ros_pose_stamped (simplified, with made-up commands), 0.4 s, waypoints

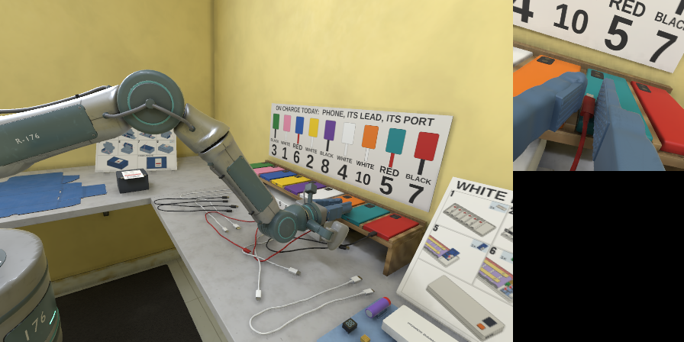R 918 112 129, 94 34 -2, 34 -94 0, 13. Base. Camera 516 -496 426, 20 94 -28, 98 -20 4
pose: {position: {x: 0.9176, y: 0.1119, z: 0.1285}, orientation: {x: -0.703, y: -0.126, z: -0.689, w: 0.120}}
gripper: {position: 0.0130}
base: {forward: 0.0000, left: 0.0000, turn_left: 0.000}

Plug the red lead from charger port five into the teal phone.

pose: {position: {x: 0.9153, y: 0.1115, z: 0.1251}, orientation: {x: -0.704, y: -0.128, z: -0.688, w: 0.119}}
gripper: {position: 0.0132}
